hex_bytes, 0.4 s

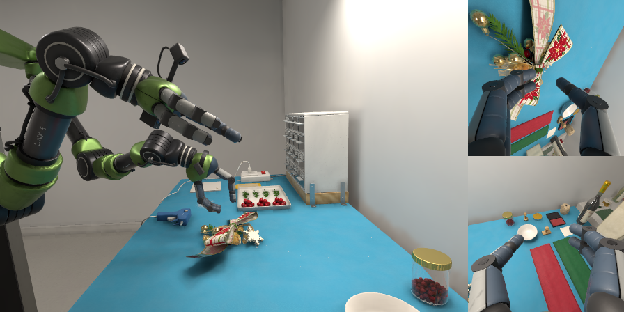R -21 26 361, 79 47 -40, -35 -19 -92, 72, tips 0 -45 146, 12 44 146, -12 44 146. L -41 241 673, 49 87 -7, 87 -49 2, 31, tips 0 25 146, 12 -24 146, -12 -23 147. Camera 364, -1 17 99, 100 6 0

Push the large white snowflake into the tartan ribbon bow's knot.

80F80D8068048187DE6D78008008008008008008008008007EF7E38198297DC827C05800800800800800800800800800
